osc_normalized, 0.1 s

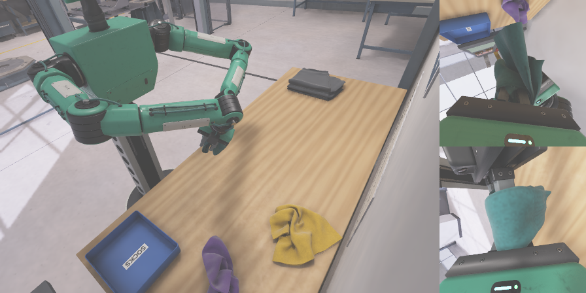R 579 -13 1072, -51 -9 -86, 76 41 -49, 28. L 578 13 1099, 40 -91 -13, 82 29 49, 14. Base. Camera 1081 -445 1646, -53 52 -67, 76 64 -10

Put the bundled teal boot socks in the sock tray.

[-0.004, -0.002, 0.001, 0.004, -0.006, -0.002, 0.66, 0.000, 0.000, 0.000, 0.000, 0.000, 0.000, 0.73, 0.000, 0.000, 0.000]
